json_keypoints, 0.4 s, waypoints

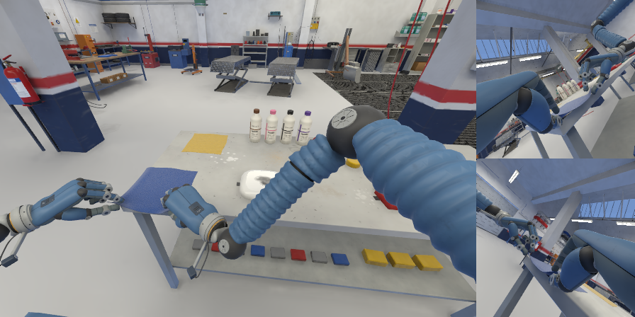R 537 324 29, 44 63 -64, 37 53 76, 0, tips 27 56 198, 30 91 200, 10 70 120, -18 65 107. L 538 546 30, 54 -54 -64, -45 45 -77, 0, tips 26 -56 198, 30 -92 201, 11 -70 120, -18 -65 107. Camera 105 17 588, 81 8 -57, 10 -99 0
{"right": {"points": [484.5, 248.5, 105.9, 533.4, 318.5, 21.0, 540.7, 329.0, 36.3], "thumb": [26.8, 55.6, 198.0], "index": [29.9, 91.2, 200.5], "middle": [10.5, 69.9, 119.7], "ring": [-18.2, 64.7, 106.9]}, "left": {"points": [472.7, 610.8, 107.5, 533.5, 550.7, 22.8, 542.6, 541.6, 38.1], "thumb": [26.4, -55.7, 198.1], "index": [29.7, -91.6, 200.6], "middle": [10.6, -69.9, 119.7], "ring": [-18.4, -64.7, 106.8]}}

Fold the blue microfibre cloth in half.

{"right": {"points": [485.5, 250.6, 109.3, 534.3, 320.6, 24.4, 541.7, 331.1, 39.7], "thumb": [26.2, 63.2, 198.1], "index": [31.0, 81.7, 199.7], "middle": [10.4, 69.9, 120.0], "ring": [-18.7, 64.4, 106.4]}, "left": {"points": [474.4, 610.1, 112.1, 535.2, 549.8, 27.4, 544.2, 540.7, 42.7], "thumb": [26.4, -63.7, 198.1], "index": [31.2, -81.5, 200.3], "middle": [10.6, -69.9, 119.8], "ring": [-18.3, -64.8, 106.9]}}
